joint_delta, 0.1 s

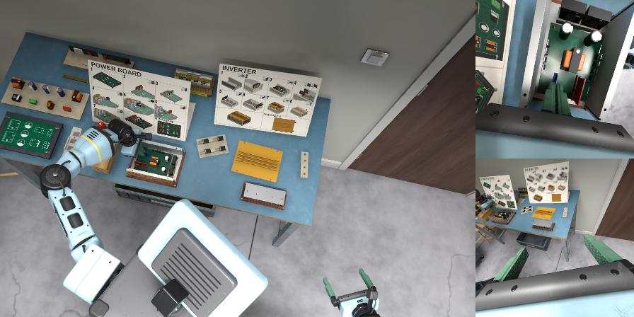R joints 41 65 28 113 -76 91 -17, 427 -414 377, 58 58 -57, 71 -71 1, 110. L joints 109 69 -107 79 -72 65 -66, 503 480 52, 8 -25 -96, -94 -33 1, 2. Torso joints 448. Base. Camera 121 -108 1738, 32 13 -94, 52 -85 6

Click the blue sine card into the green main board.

R501501501500501500500500 L502502498508492500509515 B500500500
